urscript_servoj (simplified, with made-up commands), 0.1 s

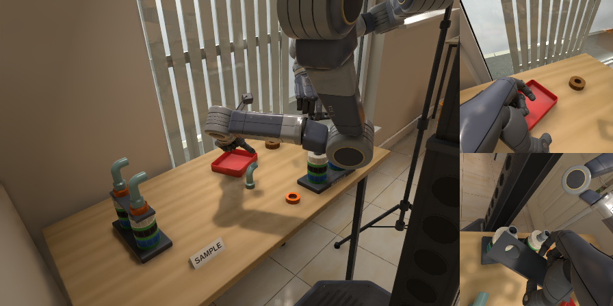R joints 47 73 -106 99 108 -77 -93, 314 -117 169, 0 0 -100, -78 63 0, 27, tips 17 17 108, 17 75 107, 6 45 63, -10 43 56, -22 42 51. L joints 94 -22 -69 100 29 -80 -28, 423 81 112, -10 -59 -80, -99 17 0, 43, tips 15 -7 120, 15 -86 120, 6 -43 74, -10 -40 66, -21 -39 60. Torso joints 656. Base. Camera -208 634 534, 70 -54 -46, -65 -76 -9
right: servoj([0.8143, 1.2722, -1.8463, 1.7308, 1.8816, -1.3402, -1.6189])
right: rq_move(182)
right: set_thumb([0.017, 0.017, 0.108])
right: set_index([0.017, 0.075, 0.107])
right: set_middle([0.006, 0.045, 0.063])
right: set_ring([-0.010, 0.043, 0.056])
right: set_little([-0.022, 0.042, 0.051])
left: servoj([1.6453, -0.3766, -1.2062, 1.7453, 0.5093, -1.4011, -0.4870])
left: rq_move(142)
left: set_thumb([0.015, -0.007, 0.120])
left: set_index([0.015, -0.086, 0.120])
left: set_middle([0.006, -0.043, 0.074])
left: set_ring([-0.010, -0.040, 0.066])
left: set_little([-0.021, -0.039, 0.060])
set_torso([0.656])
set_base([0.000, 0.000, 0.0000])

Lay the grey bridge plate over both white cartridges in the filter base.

right: servoj([0.7495, 1.2779, -1.8677, 1.7631, 1.8806, -1.3676, -1.6693])
right: rq_move(223)
right: set_thumb([0.017, 0.029, 0.105])
right: set_index([0.018, 0.064, 0.103])
right: set_middle([0.007, 0.045, 0.063])
left: servoj([1.6449, -0.3767, -1.2050, 1.7442, 0.5098, -1.4006, -0.4886])
left: rq_move(141)
left: set_thumb([0.015, -0.008, 0.119])
set_base([0.000, 0.000, -0.0003])
